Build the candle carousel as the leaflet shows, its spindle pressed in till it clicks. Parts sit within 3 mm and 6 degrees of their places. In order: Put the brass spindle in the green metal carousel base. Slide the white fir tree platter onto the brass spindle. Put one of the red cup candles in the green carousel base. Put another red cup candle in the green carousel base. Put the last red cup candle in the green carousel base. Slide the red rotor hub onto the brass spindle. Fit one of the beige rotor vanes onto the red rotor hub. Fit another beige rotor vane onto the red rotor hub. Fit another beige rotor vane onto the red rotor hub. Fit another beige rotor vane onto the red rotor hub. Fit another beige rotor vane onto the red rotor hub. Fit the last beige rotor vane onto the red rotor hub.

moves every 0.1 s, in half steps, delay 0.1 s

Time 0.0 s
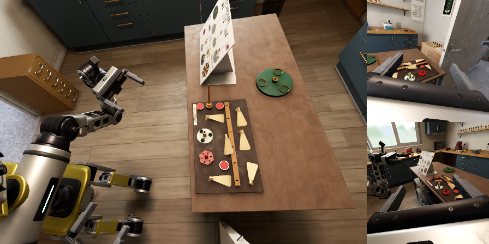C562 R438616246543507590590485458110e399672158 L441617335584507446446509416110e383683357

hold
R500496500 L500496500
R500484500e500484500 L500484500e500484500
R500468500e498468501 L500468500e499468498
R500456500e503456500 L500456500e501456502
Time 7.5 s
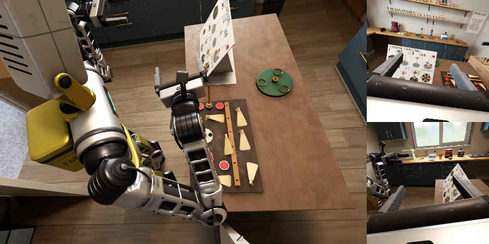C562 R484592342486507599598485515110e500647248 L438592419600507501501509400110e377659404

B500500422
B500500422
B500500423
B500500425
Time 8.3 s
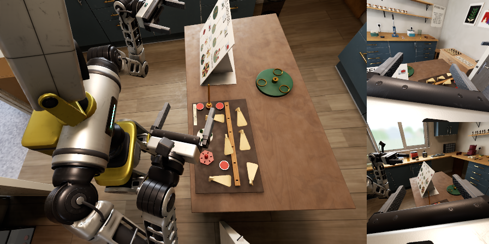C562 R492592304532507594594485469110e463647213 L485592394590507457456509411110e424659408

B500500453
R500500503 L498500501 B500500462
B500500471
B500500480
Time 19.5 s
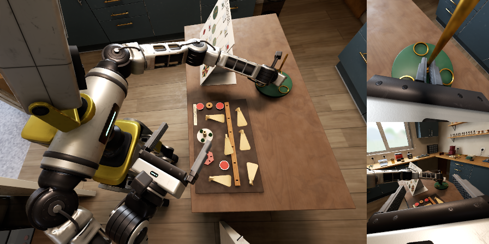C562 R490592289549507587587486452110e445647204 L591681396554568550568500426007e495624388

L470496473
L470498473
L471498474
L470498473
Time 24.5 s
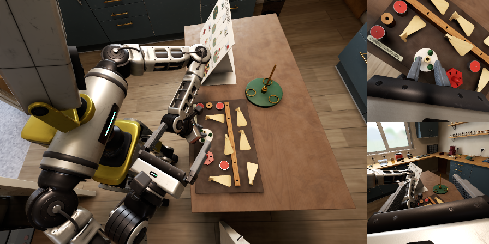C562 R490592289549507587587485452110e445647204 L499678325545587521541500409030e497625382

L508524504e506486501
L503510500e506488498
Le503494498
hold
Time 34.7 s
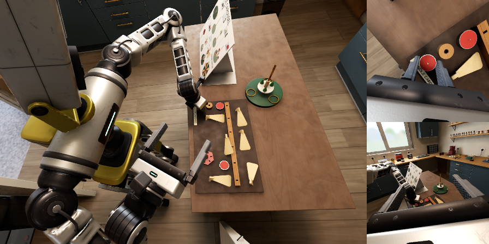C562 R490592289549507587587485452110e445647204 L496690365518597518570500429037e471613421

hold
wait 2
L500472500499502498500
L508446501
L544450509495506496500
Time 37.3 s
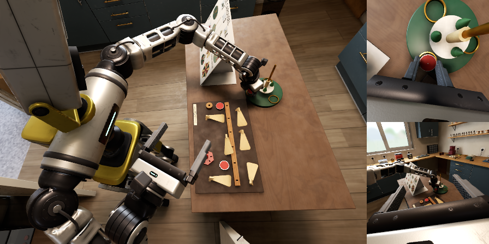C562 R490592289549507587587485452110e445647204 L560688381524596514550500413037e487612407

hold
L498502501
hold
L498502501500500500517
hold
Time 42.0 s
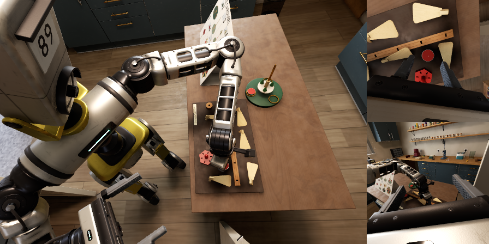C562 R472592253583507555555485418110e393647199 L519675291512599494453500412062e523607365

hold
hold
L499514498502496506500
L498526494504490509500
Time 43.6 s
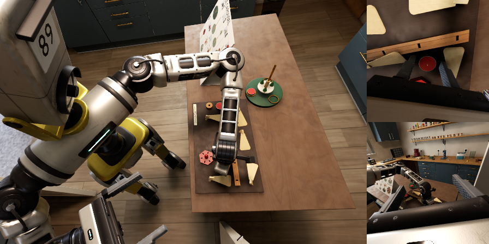C562 R473592253583507555555485418110e394647199 L519691290504600498460500408057e523614360

hold
hold
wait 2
L500468500499500498500
L504438505498502497500
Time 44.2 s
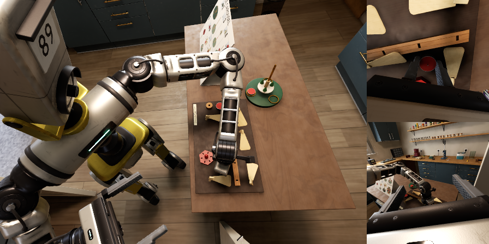C562 R473592253583507555555485418110e394647199 L519690290504600498460500408037e523614360

L524430525500506493500
L544438549502510489500
L561462569500512487500
L572488581501512484500e468476578
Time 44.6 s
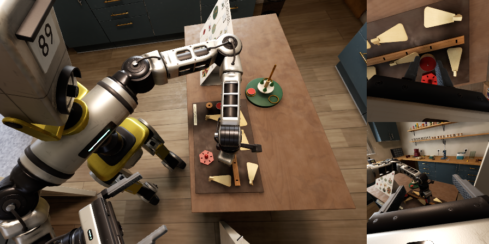C562 R473592253583507555555485418110e394647199 L526676298511599497455502411037e522608368

L576500585502512483500
L576500585502514483500
L574502587502514489500
L573504588502514493500
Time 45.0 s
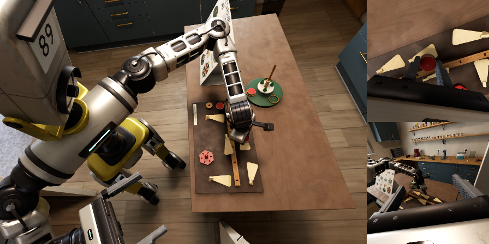C562 R473592253583507555555486418110e394647199 L542675317522598497447509416037e514604385

L572506586503514498500
L572508586503512500500
L570510587504512505500
L569512586504514509500
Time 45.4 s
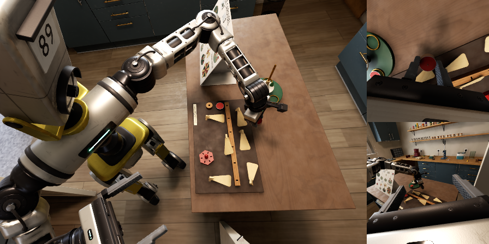C562 R473592253583507555555485418110e394647199 L559677336522597496439511421037e507603394

L569512586505514514500
L566514585505514516500
L565514584506514518500
L562514581505514516500e540508453
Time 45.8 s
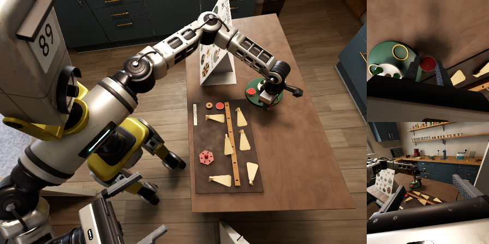C562 R473592253583507555555485418110e394647199 L574680356510599497430505429037e508603393

L552518566500512510500
L540518547497508502500
L520514527
L507504510502502499500
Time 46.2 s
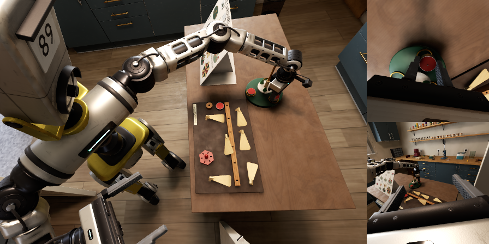C562 R473592253583507555555485418110e394647199 L584684368503600496425500434037e515606384

L501500502
hold
L500502500
L500514500499500498500
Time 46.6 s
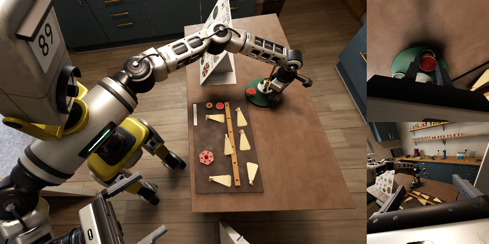C562 R473592253583507555555485418110e394647199 L584684369503600497424500434037e515607383

L501526502496500498500
L501526502
L500520500
L499512498
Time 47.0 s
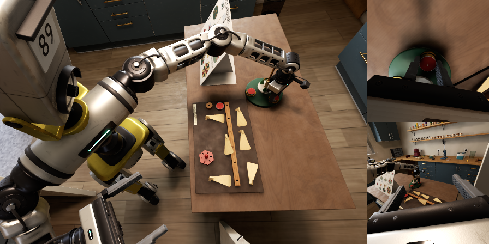C562 R473592253583507555555485418110e394647199 L584689369504600495424500434037e515608382

hold
hold
L500502500500500500517
hold
hold
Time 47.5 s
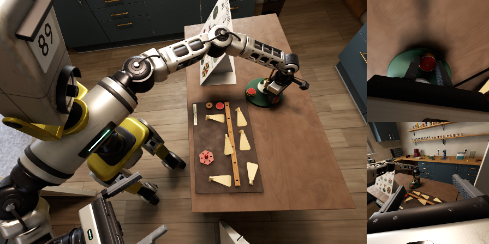C562 R473592253583507555555485418110e394647199 L584689369504600495424500434039e515609382

hold
L500498500
L500484500
L500468500
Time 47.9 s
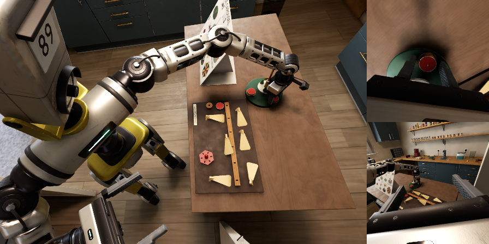C562 R473592253583507555555485418110e394647199 L584689369504600495424500435054e515609382

L500460500
L500462500
L500476500
hold
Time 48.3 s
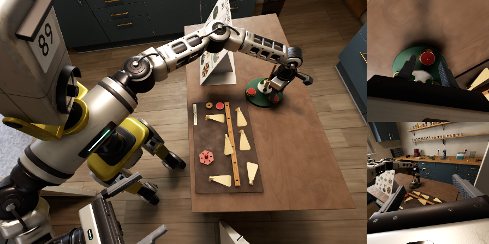C562 R473592253583507555555485418110e394647199 L584681369504600495424500434054e514606384

hold
L487484492504496499500
L471468481509494496503
L453472470507490490500
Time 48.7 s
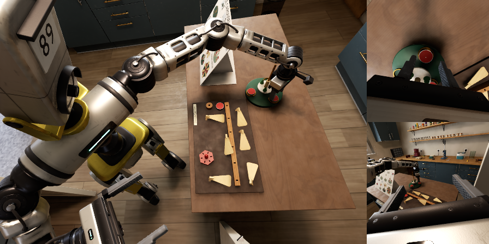C562 R473592253583507555555486418110e394647199 L582678368505600498426502433055e513605386

L439488458502488483500
L426496451500488480500
L415498449497486480503
L405502459496484485500
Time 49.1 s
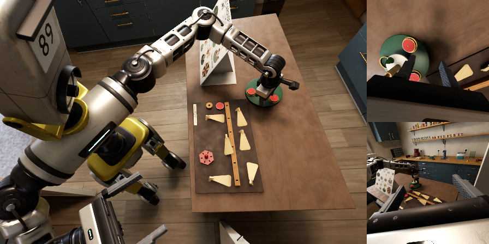C562 R473592253583507555555485418110e394647199 L568675358519598501433514427060e503602398

L398508474495484494500
L392512493494484502500
L391516511496484511500e446494535
L393518527493486518500e439494533
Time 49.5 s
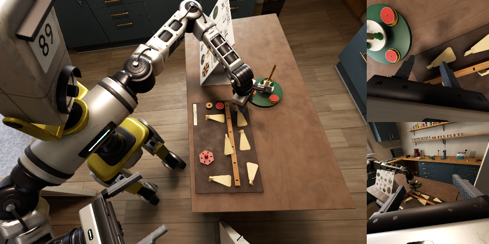C562 R473592253583507555555485418110e394647199 L545677355523597501443514419060e492599406

L395520536492486523503e435490531
L406520535494488522500e442486526
L426516528496490518500e455490516
L453510517497494512500
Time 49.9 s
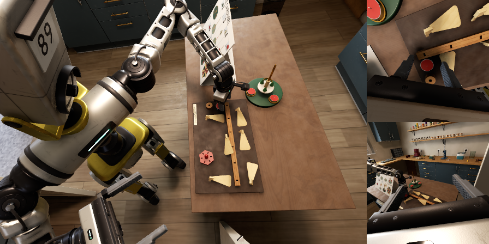C562 R473592253583507555555485418110e393647199 L524681362509600498451502413063e478597413

L482504509
hold
hold
L500504500500500500494
L503516500
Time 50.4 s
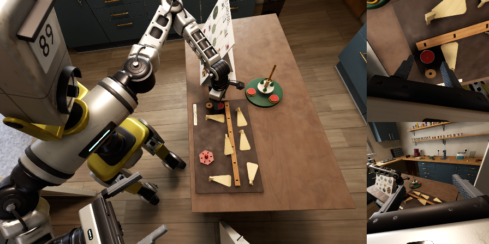C562 R473592253583507555555485418110e394647199 L520682363505600497452500412063e474596414

L504530499
L504536499
L502534499
L500520500
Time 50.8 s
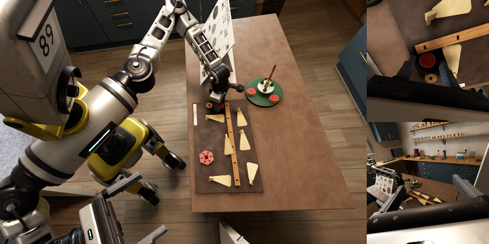C562 R473592253583507555555485418110e394647199 L520688363505600497452500412057e478596413

L500508500
hold
hold
L500500500500500500476
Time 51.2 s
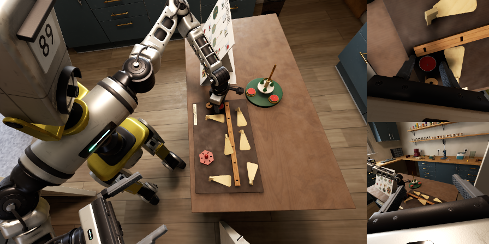C562 R473592253583507555555485418110e394647199 L520690363505600497452500412057e480597413

hold
hold
hold
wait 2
L504472502502496499500
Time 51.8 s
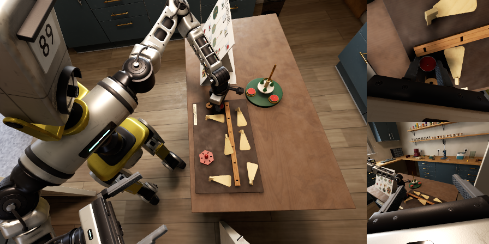C562 R473592253583507555555485418110e394647199 L520690363505600497452500412037e480597413

L512446506502488499500
L533438521499466496500
L556442535498444494500e478510507
Re498500501 L567446540498434491500
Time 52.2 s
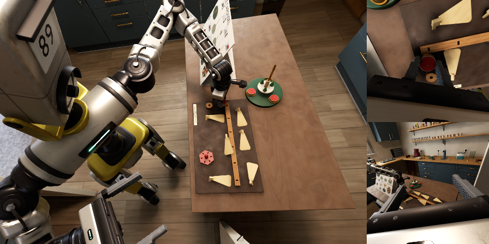C562 R473592253583507555555485418110e394647199 L524681366507600498464501407037e475596414

L570446540500432490500e504510499
L568446541500432493500
L568450544500432493500
L570458550499432496500
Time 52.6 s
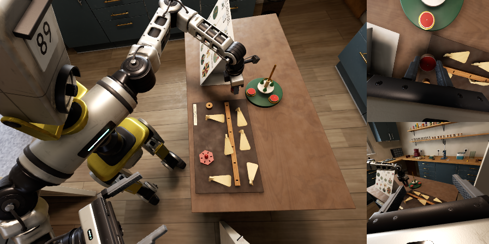C562 R473592253583507555555485418110e393647199 L539669375513599502515500401037e475598414

L573468558499432498500
L577482570497434502500
L579494576494436505500e555510474
L577504573495438506500
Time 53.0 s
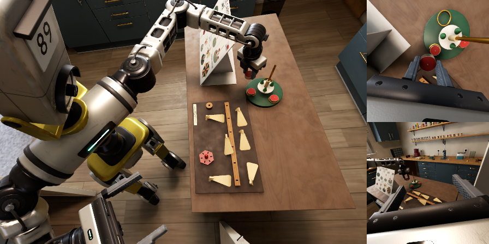C562 R473592253583507555555485418110e393647199 L555661388511599507563498422037e483598411

L573510568495444506500
L573528548496458505500
L574550519500472503500
L567564493501486502500
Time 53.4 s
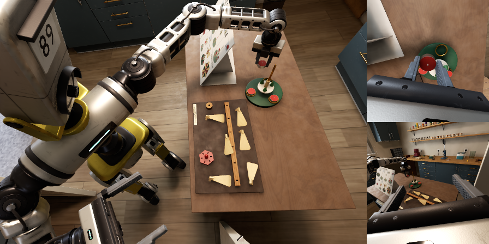C562 R473592253583507555555485418110e394647199 L572664402503600504589499455037e499600401

L552570476502496499500
L531568475
L509560478
L498538487
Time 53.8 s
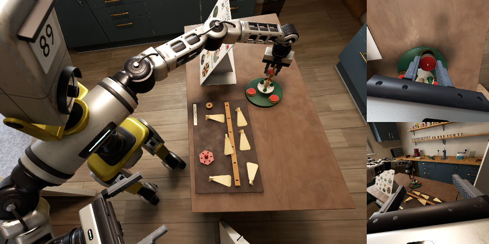C562 R473592253583507555555485418110e394647199 L583679398502600505592500462037e513607386

L496514495
hold
L500500500
hold
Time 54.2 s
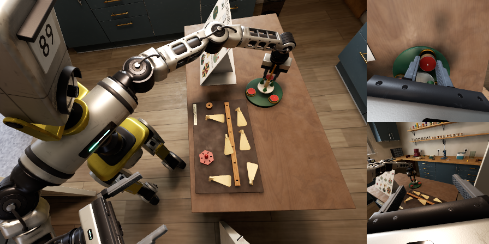C562 R473592253583507555555485418110e394647199 L583684396502600505592500461037e513608386

L500510500
L500522503503500500500
L500526503504500499500
L500522500
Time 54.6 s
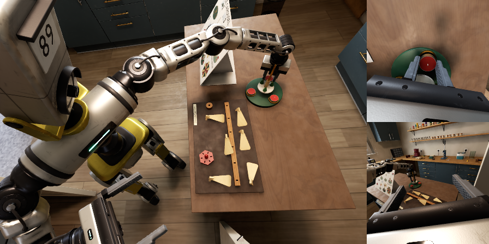C562 R473592253583507555555485418110e394647199 L583687397502600507592501461037e513609385

L499514498
hold
hold
L500502500500500500517
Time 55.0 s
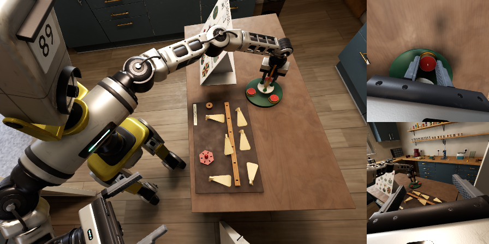C562 R473592253583507555555485418110e394647199 L583689396503600507592500461037e514610384

hold
hold
L500486500
L500470500
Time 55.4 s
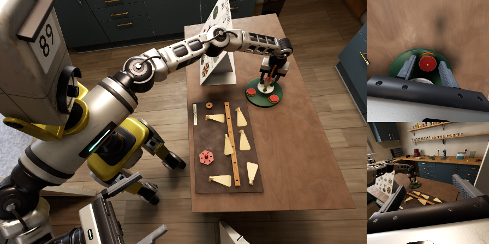C562 R473592253583507555555485418110e394647199 L583689396503600507592500461054e514611384

L500462500
L501462502
L500474500
L500490500
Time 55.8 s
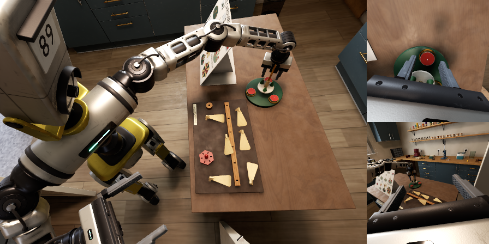C562 R473592253583507555555485418110e394647199 L583681396503600507592500461054e512607387

hold
hold
L501466502
L501430504
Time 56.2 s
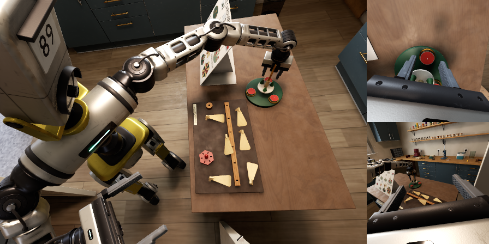C562 R473592253583507555555485418110e394647199 L583680397503600507592500461054e512607387

L503402508
L504388509
L505382506e500468500
L501386502500502500500
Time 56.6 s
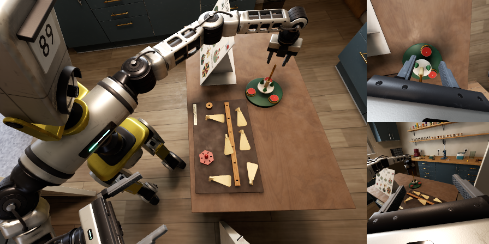C562 R473592253583507555555486418110e394647199 L584657398503600507592500461054e510601390

L489408478502510496500
L474432455507518492500
L464460435509524488500
L458488419509528488500
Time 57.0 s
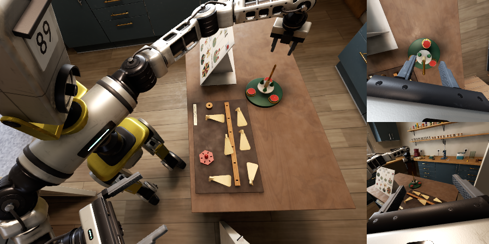C562 R473592253583507555555485418110e393647199 L580638392509599510588497452054e506597394

L450508410509530488500e464514532
L444516402509532488500e471516524
L439522398507532492497e481510514
L436530401505532496497e490504507
